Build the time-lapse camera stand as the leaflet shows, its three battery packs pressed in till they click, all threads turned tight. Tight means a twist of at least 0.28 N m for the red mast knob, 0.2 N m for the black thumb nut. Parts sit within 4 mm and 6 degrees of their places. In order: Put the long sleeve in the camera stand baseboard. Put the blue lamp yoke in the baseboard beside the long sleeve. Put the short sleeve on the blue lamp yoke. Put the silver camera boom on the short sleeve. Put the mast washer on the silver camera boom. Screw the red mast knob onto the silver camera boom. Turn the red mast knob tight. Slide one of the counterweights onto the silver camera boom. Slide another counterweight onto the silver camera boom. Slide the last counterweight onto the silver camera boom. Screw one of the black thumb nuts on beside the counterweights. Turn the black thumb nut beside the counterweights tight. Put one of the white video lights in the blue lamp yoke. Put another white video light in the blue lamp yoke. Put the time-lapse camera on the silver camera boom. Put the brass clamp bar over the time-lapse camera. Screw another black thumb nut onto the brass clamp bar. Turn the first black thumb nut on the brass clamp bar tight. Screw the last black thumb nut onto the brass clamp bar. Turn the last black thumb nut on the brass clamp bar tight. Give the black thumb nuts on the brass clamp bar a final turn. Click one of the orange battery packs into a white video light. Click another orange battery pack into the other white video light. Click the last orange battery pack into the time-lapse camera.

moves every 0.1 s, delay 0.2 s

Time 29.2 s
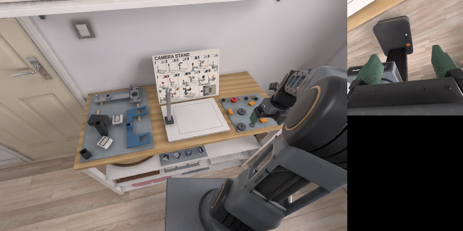C553 R595622336501600500600499500094e552535273 E501552

hold
E506500
E520500
E543499
E568499
E594498
E617498
E637498
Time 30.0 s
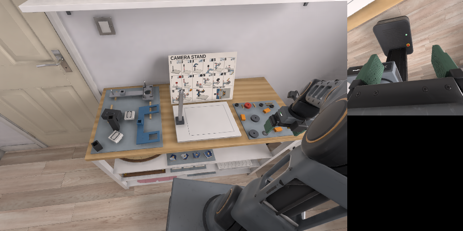C552 R610622321501600500599499485094e558535265 E509552

E654497
E667497
E675497
E678497
E677497
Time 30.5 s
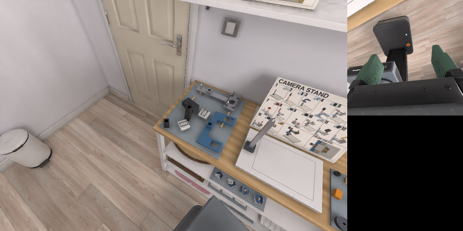C552 R643622223501600500563499422094e567535216 E552551

E671497
E661497
E646498
E627498
E605498
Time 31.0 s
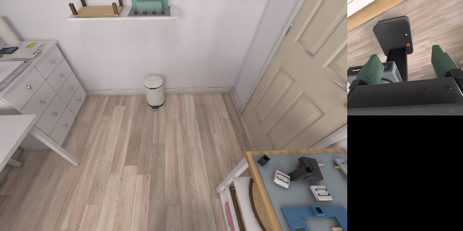C551 R580623109500600499474499404094e529536167 E606551

E580499
E553499
hold
hold
hold
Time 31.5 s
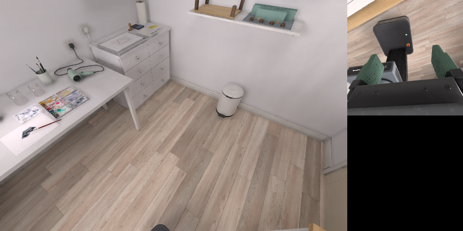C550 R505623085500600499427499432094e493536161 E638550

hold
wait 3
E496500
E484500
E465500
E441500
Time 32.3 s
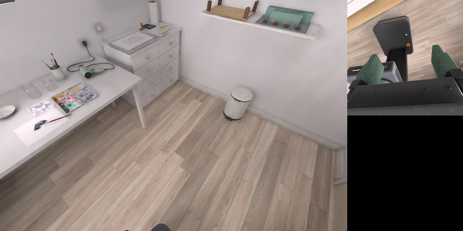C550 R499623085500600499424499435094e490536161 E640550

E417500
E394500
E373500
E355500
E340500
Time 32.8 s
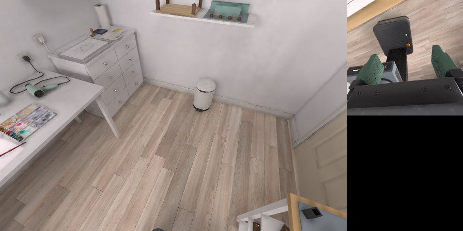C550 R546623093500600499449499414094e513536162 E621550

E329500
E321500
E318500
E319500
E323500
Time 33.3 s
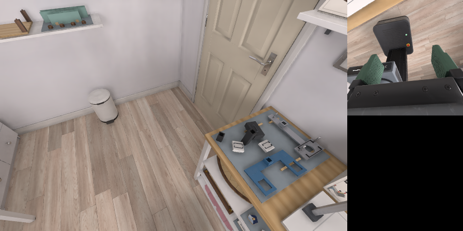C550 R633623174501600499532499405094e559536194 E572550

E332500
E344500
E361500
E379500
E401500
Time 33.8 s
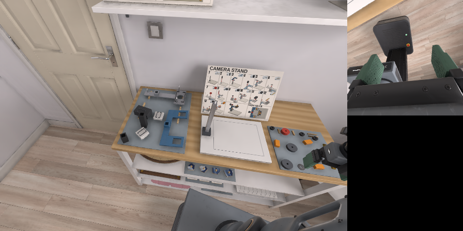C550 R622623304501600500596499471094e562536255 E517550

E425500
E451500
hold
hold
hold
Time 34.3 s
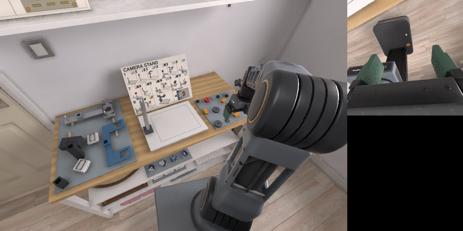C550 R567623355501600501597499523094e540536283 E487550

hold
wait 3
B499500502
B496500507
B491500516
B486500526
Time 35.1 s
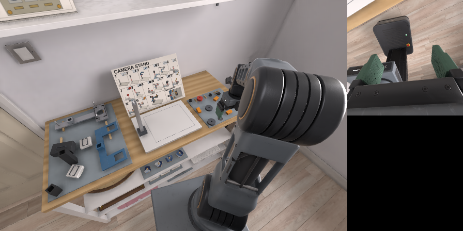C550 R563623357501600501596499527094e538536284 E485550

B482499535
R499500500 B477499544
B473499550
B469498556
B466498563
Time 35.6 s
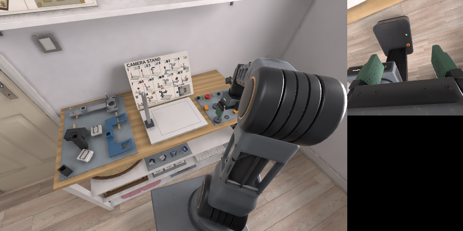C550 R562623357501600501596499527094e538536284 E485550

B463498568
B460497572
B458497577
B457497579
R500500500 B456497580
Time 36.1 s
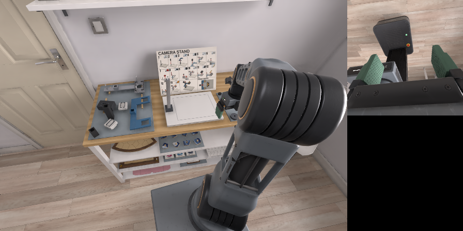C550 R562623357501600501596499527094e538536284 E485550

B455496582
B456496581
B457496578
B458497575
B459497572
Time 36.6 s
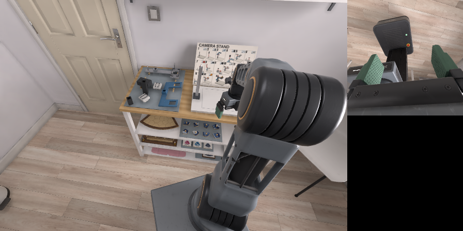C550 R562623357501600501596499527094e538536284 E485550

B462497569
B465497565
B468498557
B472498549
B476498543
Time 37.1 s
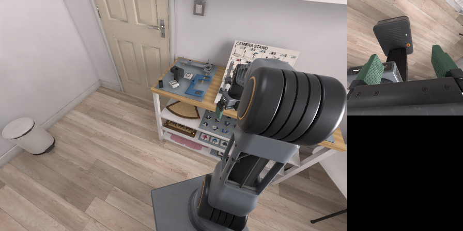C550 R562623357501600501596499527094e538536284 E485550

B480499536
R501500500 B485499527
B490499519
B495499511
B501499504
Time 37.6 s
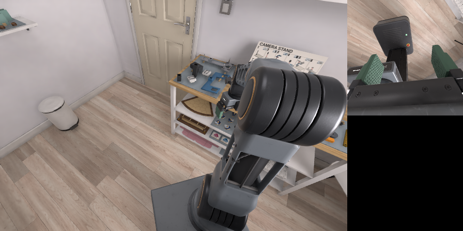C550 R562623357501600501596499527094e538536284 E485550

R501500501 B510499502
B520499503
B531499505
B540500508
B548500508
